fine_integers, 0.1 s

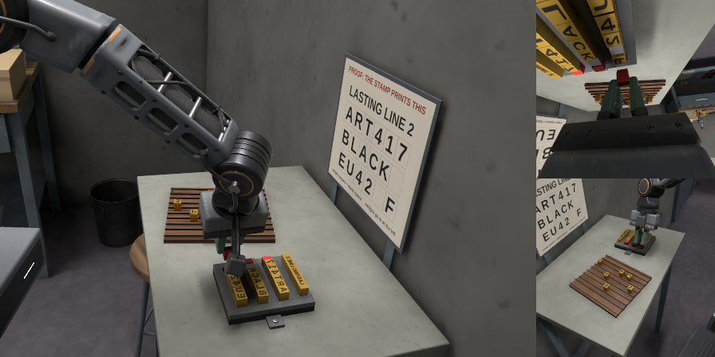R 519 95 930, -9 38 -92, -97 -24 -1, 15. Camera 512 -533 1369, 9 89 -45, 99 -6 8
51928,9515,93045,-22451,17612,4503,1480

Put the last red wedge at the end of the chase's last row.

52004,9456,92437,-22447,17617,4505,0
